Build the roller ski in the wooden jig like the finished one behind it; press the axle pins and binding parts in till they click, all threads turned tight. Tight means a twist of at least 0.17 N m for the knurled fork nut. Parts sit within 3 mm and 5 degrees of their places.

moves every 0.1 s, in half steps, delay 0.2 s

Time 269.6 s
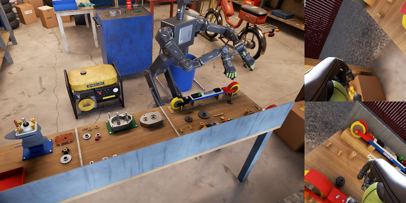C540 R658730601503600500541498409028t516517607i516577608m506543574r490541565l479539559e574711616 L714738648536591521449500586017t517476606i517431608m506457575r490460566l479461560e684690736

Lt500499500
Lt501498500i501503499m500500499l500500499
Rt500500501i500501502 Lt501495498i501507497m500500497r500500497l500500497
Rt501496508i499507510 Lt501492497i502509496
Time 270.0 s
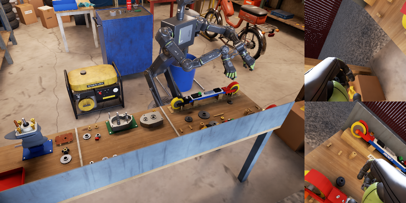C540 R658730601503600500541498409028t516517607i516577608m506543574r490540566l479539560e574711616 L714738648536591522449500586015t517475606i517433608m506457574r490460566l479461559e684690736

Rt502486515i498517516 Lt501492498m500500497r500500497
Rt499477515i499522514 Li500503499m500500497r500500497l501499498
Rt500476509i501517507 Lt501496500m500500497r500500497l501499498
Rt499485502i502511500 Lm500500497l501499498
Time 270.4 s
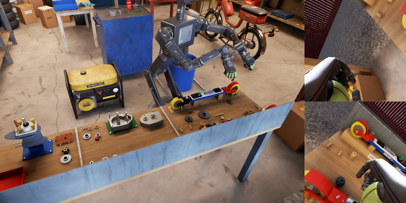C540 R658730601503600500541498409050t517504621i514595624m506543574r490540566l479539560e574711616 L714738648536591522449500586003t518467604i519441604m506457570r490460562l479460556e684690736

Rt499492499i501504499 Lm500500497r500500497l500500498
Lt500499499m500500497l500500498
Lm500500497r500499497l500500498
Ri500501500 Lt499509502i499492503m500500506r500500505l500500504 B500499499
Lt499509503m500500509l500501506 B501495497
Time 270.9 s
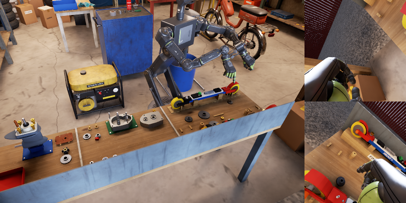C540 R658730601503600500541498409071t515488623i515605624m506543574r490540566l479539560e574711616 L714738648536591522449500586000t518464604i519441604m506457566r490460559l479460553e684690736

Ll500501505 B503488494
B505482490
Lr500500502l500500501 B506476487
Ll500500501 B507470483
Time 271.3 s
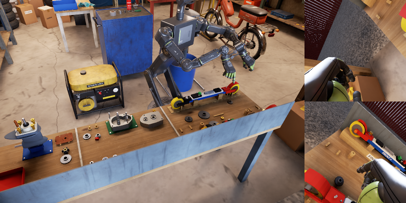C540 R655730598503600499540498408071t515487623i516604624m506543574r490540566l479539560e570711612 L712738644536591521450500587012t518473606i518434607m506457574r490460564l479461558e682690729

B508464481
R496496502 L496496502 B509460478
B509455475
B510450472
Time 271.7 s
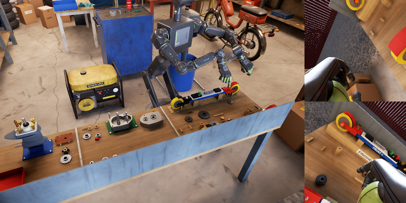C540 R640730581503600499535498406071t515487623i516604624m506543574r490540566l479539560e556711599 L700738624537591519455500589013t518473606i518433607m506457575r490460566l478461559e674690710

B512446470
B513442468
B513438465
B513435464
